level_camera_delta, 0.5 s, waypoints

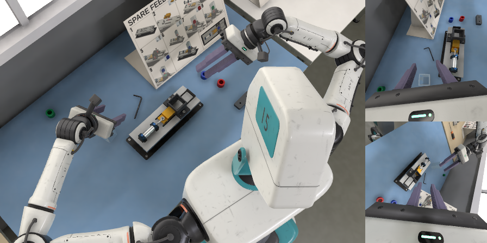R 108 949 568, -69 69 -21, -72 -68 13, 30. L -188 1058 463, 25 80 55, 91 -1 -41, 66. Base. Camera 1197, 4 92 38, 100 -4 0

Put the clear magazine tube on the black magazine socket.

R500500500500500500500 L465487463505516498500 B500500500
